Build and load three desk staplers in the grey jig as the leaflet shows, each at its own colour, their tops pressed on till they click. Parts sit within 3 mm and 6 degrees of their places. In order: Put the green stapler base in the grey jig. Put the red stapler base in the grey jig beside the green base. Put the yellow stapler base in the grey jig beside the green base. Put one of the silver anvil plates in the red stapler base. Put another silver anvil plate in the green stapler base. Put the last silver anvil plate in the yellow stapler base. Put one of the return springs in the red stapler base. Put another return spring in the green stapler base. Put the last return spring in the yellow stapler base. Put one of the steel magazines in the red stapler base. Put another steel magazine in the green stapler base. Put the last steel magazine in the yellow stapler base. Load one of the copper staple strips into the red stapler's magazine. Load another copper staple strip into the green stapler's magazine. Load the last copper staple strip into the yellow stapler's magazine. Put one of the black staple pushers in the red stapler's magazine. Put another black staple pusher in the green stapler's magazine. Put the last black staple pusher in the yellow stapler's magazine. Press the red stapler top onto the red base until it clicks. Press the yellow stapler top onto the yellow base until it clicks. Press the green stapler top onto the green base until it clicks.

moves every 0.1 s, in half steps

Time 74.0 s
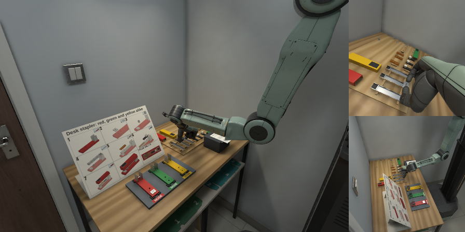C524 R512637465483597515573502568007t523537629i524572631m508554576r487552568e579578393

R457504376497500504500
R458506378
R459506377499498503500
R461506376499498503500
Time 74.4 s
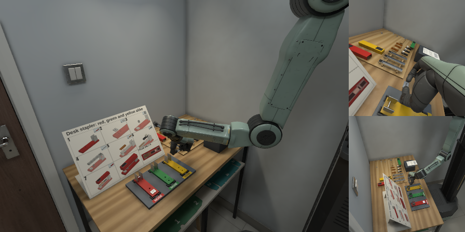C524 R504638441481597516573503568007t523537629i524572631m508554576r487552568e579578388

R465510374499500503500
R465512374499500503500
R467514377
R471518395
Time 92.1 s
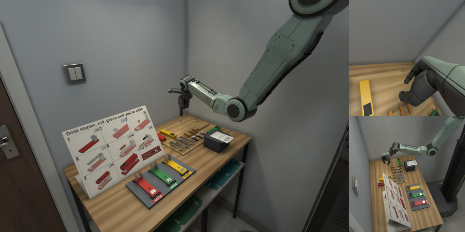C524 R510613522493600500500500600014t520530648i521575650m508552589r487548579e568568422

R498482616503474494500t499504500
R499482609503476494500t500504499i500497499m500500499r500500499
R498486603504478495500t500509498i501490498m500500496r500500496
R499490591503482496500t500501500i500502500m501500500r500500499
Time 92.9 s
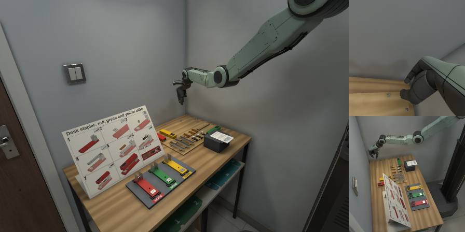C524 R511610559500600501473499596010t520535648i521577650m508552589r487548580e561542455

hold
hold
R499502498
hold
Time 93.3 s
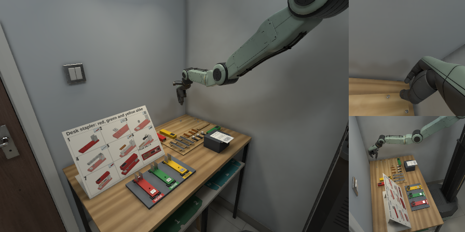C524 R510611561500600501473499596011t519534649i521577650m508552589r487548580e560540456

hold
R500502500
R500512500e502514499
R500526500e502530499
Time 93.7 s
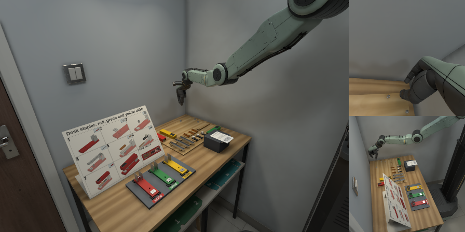C524 R510612561500600502473498596011t519534649i521577650m508552589r487548580e560541456

R500540500e502542499
R500550500e500544500
R500556500e500542500
R500550500e500540500
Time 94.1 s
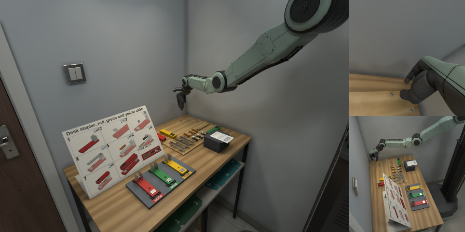C524 R510623561500600501473499596011t519534649i521577650m508552589r487548580e560550456

R500540500e500542500
R500540500e500542500
R500542500e500542500
R500540500e502544499
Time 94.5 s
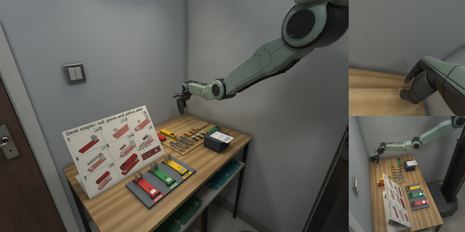C524 R510632561500600501473499596011t519534649i521577650m508552589r487548580e560560457

R500540500e501544497
R500538500e501544497
R500530500e501546497
R500516500e501530497
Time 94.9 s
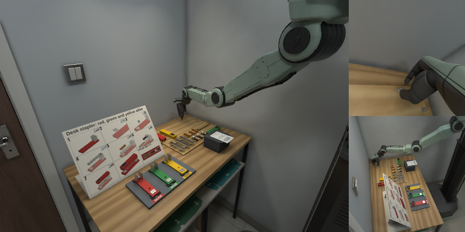C524 R510640561500600501473499596011t519534649i521577650m508552589r487548580e560570456

Re501508497
hold
hold
hold
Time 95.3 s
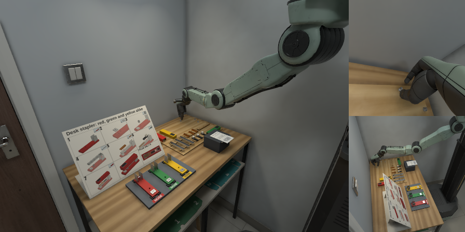C524 R510641561500600501473499596011t519534649i521577650m508552589r487548580e560571456

R500502500
R500512500
R500522500
R500524500
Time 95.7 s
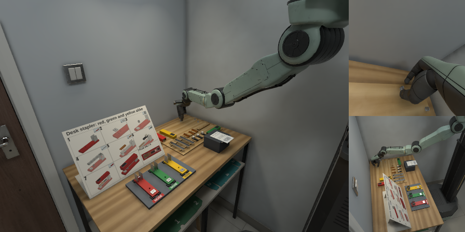C524 R510644561500600501473499596011t519534649i521577650m508552589r487548580e560570457

R498520501
R498514501
R500510500
hold
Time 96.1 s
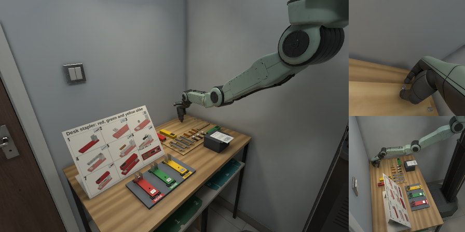C524 R510646562500600501473499596011t519534649i521577650m508552589r487548580e559568458

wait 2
Rt500503500i500499500
Rt500506500i501496500
Rt500506500i501496500
Rt500506499i500495500
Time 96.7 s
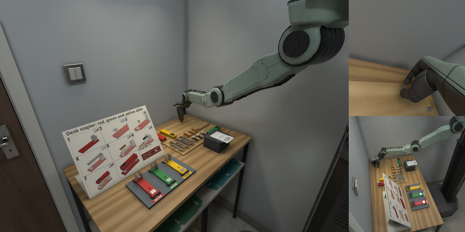C524 R510646561500600501473499596006t520538649i521574650m508552589r487548580e560568458

Rt500506499i500496500
Rt500505500i500495500
Rt500504500i501495500
Rt500501499i500499499
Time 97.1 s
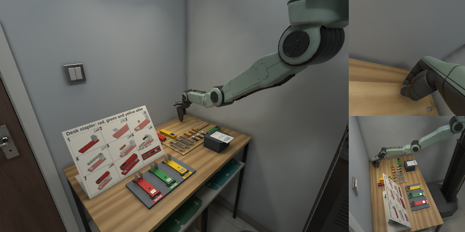C524 R510646561500600501473499596000t520542649i521570650m508552589r487548580e560568458

Rt501505498i501496498m500500498r500500498
Ri501495498m500500496r500500496
hold
Ri500496499m500500496r500500496
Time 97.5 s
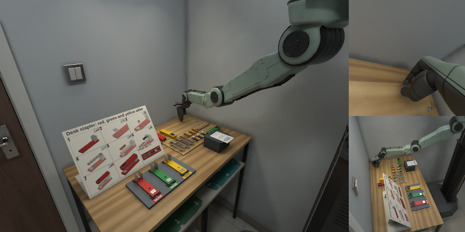C524 R510646561500600501473499596000t520542648i522568650m508552586r487548576e560568458

Rm500500496r500500497
Rm500500496r500500497
Rm500500496r500501497
R500500500
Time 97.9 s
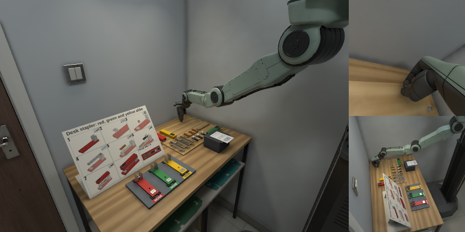C524 R510646561500600501473499596000t520542648i522569650m508553581r487549572e560568458

R500488500
R499472498501498502500t501506499m500501499r500501499
R500468482501496502500
R500472466500492500500
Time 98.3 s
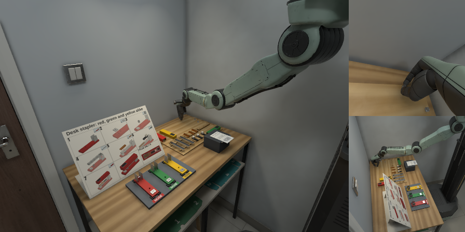C524 R510642560499600502472498596000t520543649i522569650m508553579r487550570e561573455

R497476456500490500500
R495476448500486500500
R493482431499480498500
R492484421499476498500
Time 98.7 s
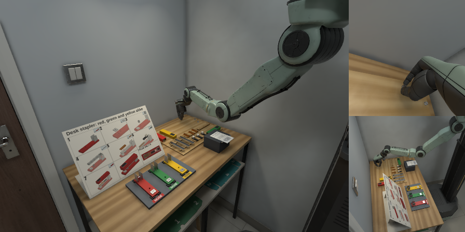C524 R510637550499600502464498593000t520543649i522569650m508554579r487550570e565584444

R490484408498470501500
R487484394498464501500
R486486383497458499500
R484488380497456499500
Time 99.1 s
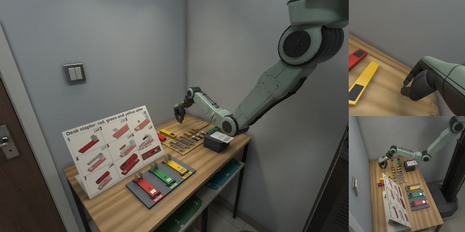C524 R508634529499600503443497582000t520543649i522569650m508554579r487550570e570595430

R479490380497454499500
R478492382497454499500
R478494382497454499500
R476496382496452500500
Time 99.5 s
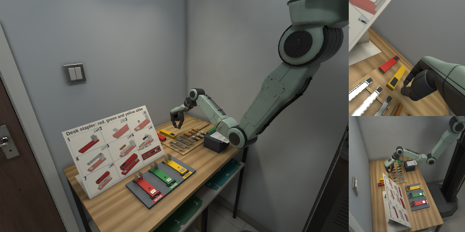C524 R503631500499600502416498555000t520543649i522569650m508554579r487550570e575602417

R476496382496452500500
R475496384497452499500
R473496385497452499500
R472498383496452500500
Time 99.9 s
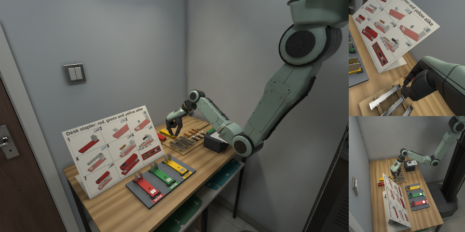C524 R498630475499600502402498522000t520543649i522569650m508554579r487550570e577605408

R472500383496452500500
R470500384498452501500
R468500384498454501500
R467500382497454499500
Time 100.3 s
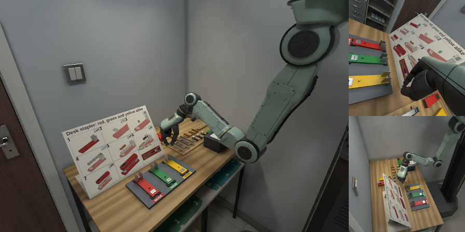C524 R492630449498600501401498487000t520543649i522569650m508554579r487550570e578607402

R467502382497456499500
R465506383498456501500
R462506382496458502500
R461508380497460499500
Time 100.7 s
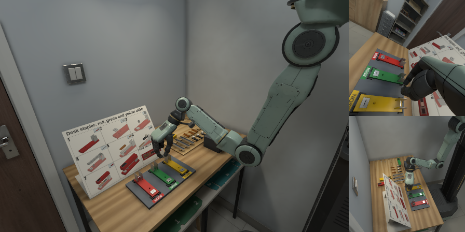C524 R484631424498600500410499455000t520543649i522569650m508554579r487550570e576607397

R460510381498462501500
R458514382498464501500
R461518392498468501500
R468522410496474502500
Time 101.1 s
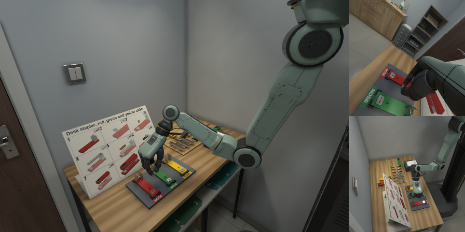C524 R476634399499600500425499433000t520543649i522569650m508554579r487550570e571606394

R477526440496484502500
R486528469
R493522488498498501500
hold
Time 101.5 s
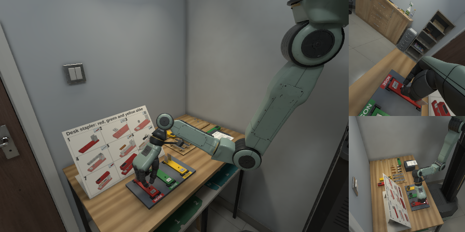C524 R473639390499600499431498428000t520543649i522569650m508554579r487550570e570606392

hold
hold
R500504500
R500510500
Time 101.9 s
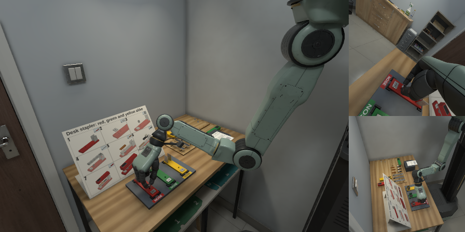C524 R473640390498600498431498428000t520543649i522569650m508554579r487550570e570606392

R500510500
R500510500
R500508500
R500508500
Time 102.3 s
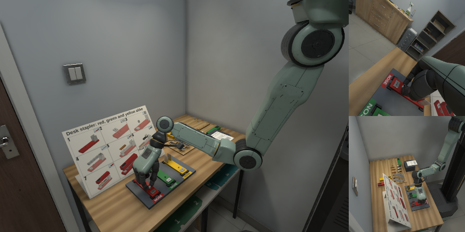C524 R473642390498600498431498428000t520543649i522569650m508554579r487550570e570606392

hold
hold
hold
Rt500503499i500498499
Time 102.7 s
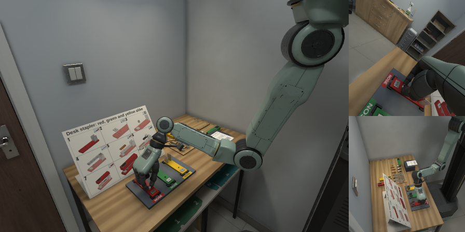C524 R473642390498600498431498428000t520543649i522569650m508554579r487550570e571606392

R500502500t500501500i500499500
Rt500499500i500501500
hold
Rt500499500i500501500
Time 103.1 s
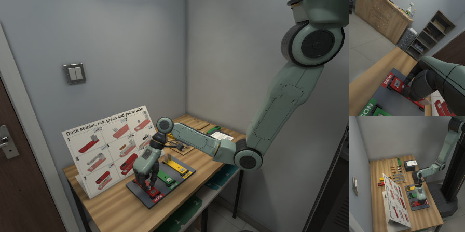C524 R473643390498600498431498428001t519541649i522570650m508554579r487550570e571606392

Rt501499500i500502500
Rt500495500i499505500m500500501
Rm500500502r500499504
Rm500501504r500499506
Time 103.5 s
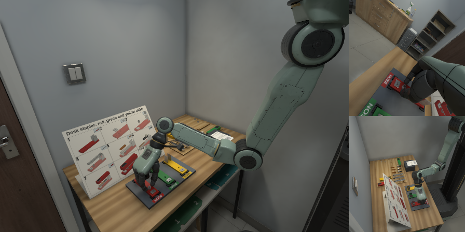C524 R473643390498600498431498428008t519537649i521575650m508554581r487549573e571606392

R500496500t500499500m500499507r500499507
R500480500t500498500i499503500m500499506r500499505
R503464505i500502500m500499505
R514460531500504500500
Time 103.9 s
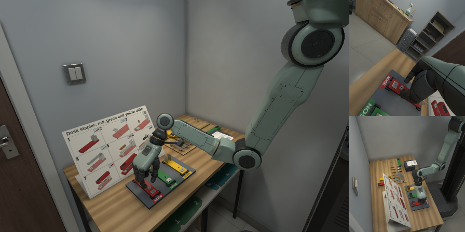C524 R473637391498600499430498428011t519535649i521578650m508553588r487548579e570606392

R527466563500512500500m500500502r500500501
R536474589502518499500
R543482606503524501500
R547488613503528501500
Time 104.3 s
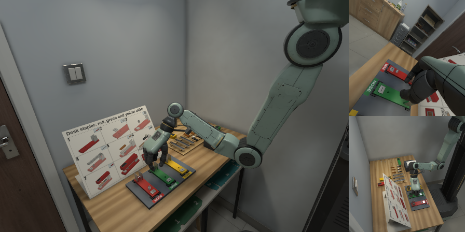C524 R481632412497600500420497440011t519535649i521578650m508553589r487548580e573607395

R547492613503530501500
R547494613504530500500
R549496614504532500500
R549498614504534500500
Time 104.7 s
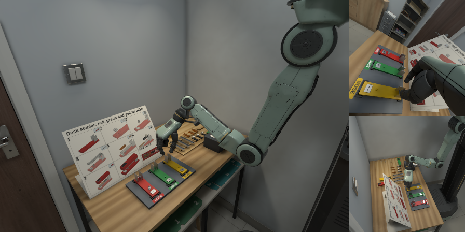C524 R492631437496600502408497460011t519535649i521578650m508553589r487548580e578607399

R547498613504534500500
R546498612506534499500
R547500613506536499500
R548500612506536499500
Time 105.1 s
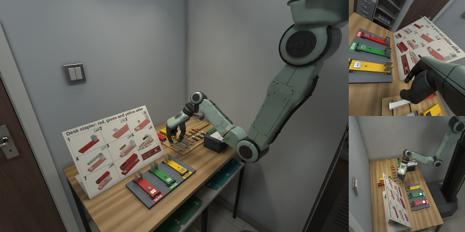C524 R502630461497600506401498485011t519535649i521578650m508553589r487548580e580607403

R548500612506536499500
R548502612505536497500
R547504613505536497500
R547504613506536499500
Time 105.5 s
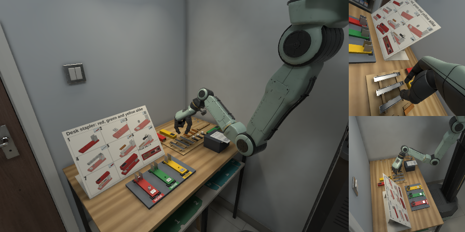C524 R512631486500600509401499512011t519535649i521578650m508553589r487548580e581605411

R548504612506536499500
R548504612506536499500
R549504614508536498500
R549506614507534496500
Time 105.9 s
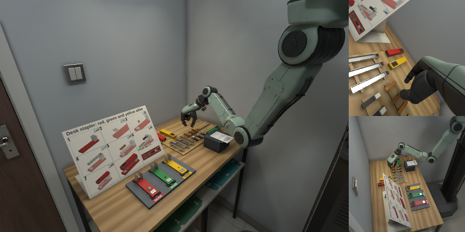C524 R523632511503599512407498538011t519535649i521578650m508553589r487548580e581602420

R548508612505532497500
R547510613506532499500
R549512614506530499500
R549514614505528497500
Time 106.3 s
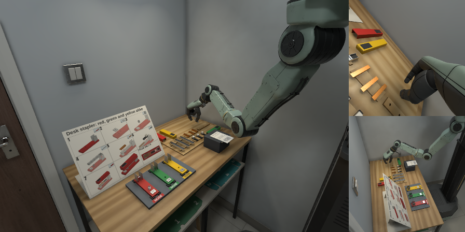C524 R533634533507599513417498556011t519535649i521578650m508553589r487548580e581596432

R547516611505526497500
R541518594504522498500
R531520572504516498500
R519524544
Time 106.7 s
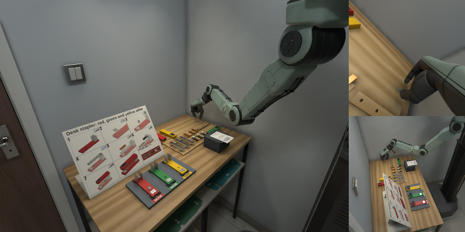C524 R543638554510599513427499569011t519535649i521578650m508553589r487548580e581588445

R509524520504504498500
R501516506
hold
hold
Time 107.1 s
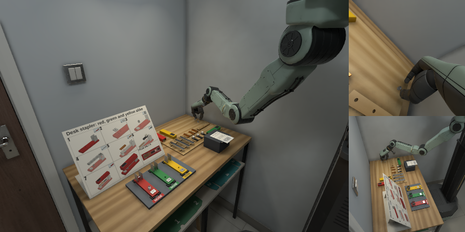C524 R543641556511598513428499570011t519535649i521578650m508553589r487548580e581587447

hold
R499510498
R499522498
R500526500
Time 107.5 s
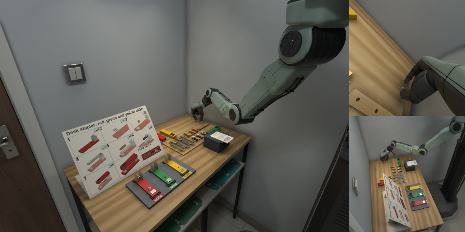C524 R543644555511598514428499569011t519535649i521578650m508553589r487548580e581587446

R500520500
R500512500
R500508500
R500504500
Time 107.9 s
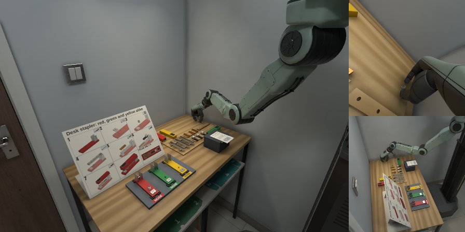C524 R543646556511598514428498569011t519535649i521578650m508553589r487548580e581587446

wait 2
Rt500504500i500496500
R500504500t500506500i500495500
Ri500495500
Rt501506500i501495500
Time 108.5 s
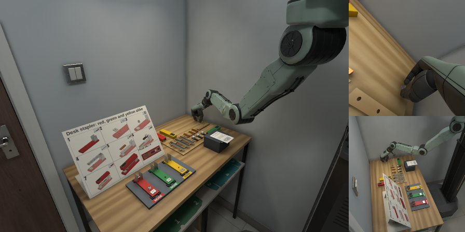C524 R543646556511598514428499569005t519538649i521573650m508553589r487548580e581587447

Rt501506500i501495500
Rt501507499i501495500
Rt501508499i501495500
Rt501505499i500497499
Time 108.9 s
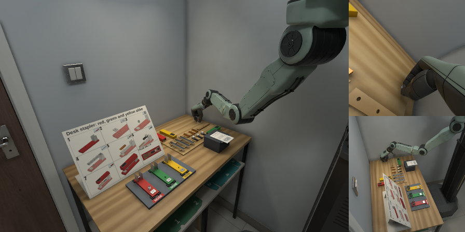C524 R543646556511598514428498569000t519542649i522568651m508553589r487548580e581587447

Rt501508498i500494498m500500497r500500497
Rm500500496r500500496
Ri501494498m500500496
Rt502507498m500500496r500500497
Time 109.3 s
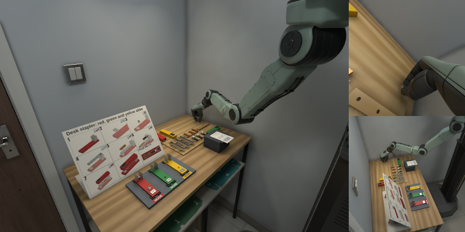C524 R543646556511598514428498569000t518543649i522568651m508553586r487548576e581587447

Rm500500496r500500497
hold
Rm500500496r500501497
R500496500
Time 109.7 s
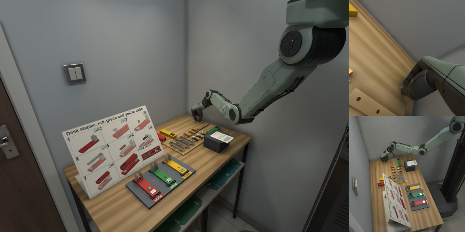C524 R543646556511598514428498569000t518543649i522569650m508553581r487549573e581587447

R499482498
R492468481500496500500t501506498r500501499
R482464449500490500500
R471470416500484500500
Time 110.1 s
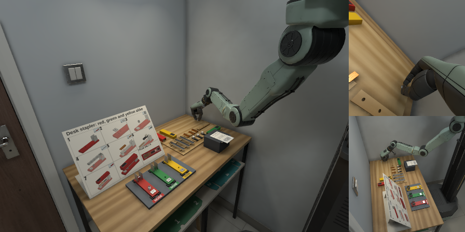C524 R541641551510598514426498567000t519543649i522569650m508553579r487550571e581590442

R463478393500474500500
R458484382498468501500
R456488379498466501500
R456490379497462499500
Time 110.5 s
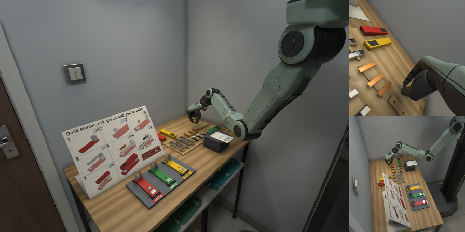C524 R532636526507598517413497549000t519543649i522568650m508553579r487550571e583600426

R459492379497460499500
R457492380497460499500
R457494380497460499500
R457496380496458502500
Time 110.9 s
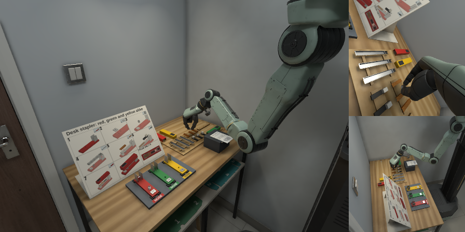C524 R524634503503598519403498525000t519543649i522568650m508553579r487550571e584605412

R459496379496458502500
R457496380497458499500
R457498380497456499500
R457498380497456499500
